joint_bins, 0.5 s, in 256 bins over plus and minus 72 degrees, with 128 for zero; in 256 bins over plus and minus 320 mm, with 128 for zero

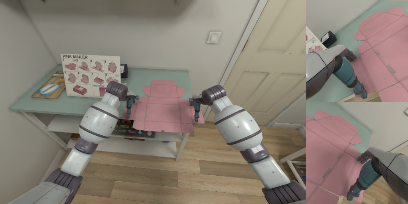R joints 44 30 -28 99 25 -80 28, 729 -210 828, -11 0 -99, 99 4 -11, 119, tips 21 -14 152, 30 130 153, 6 129 155. L joints 38 20 -16 102 14 -86 21, 713 214 828, -11 0 -99, -99 -4 11, 119, tips 21 14 152, 30 -130 153, 6 -130 155. Torso joints 513. Base. Head 6 47. Camera 170 8 1485, 68 7 -73, 10 -99 0

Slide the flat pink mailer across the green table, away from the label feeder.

123 130 129 135 126 125 132 255 128 128 128 128 128 128 128 129 128 125 130 129 133 130 127 127 255 128 128 128 128 128 128 128 128 128 128 128 128 128 128 128
